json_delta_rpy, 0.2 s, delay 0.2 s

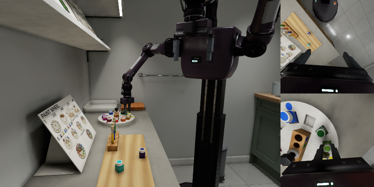R 74 -624 57, 1 0 -100, -97 25 -1, 25. L 490 83 486, 0 0 -100, 0 100 0, 110. Base. Camera 1091 334 470, -77 -62 -18, -63 78 1

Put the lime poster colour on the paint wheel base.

{"right": {"grip": 0.37}, "left": {"position": {"x": -0.1, "y": -0.3, "z": 0.1}}}
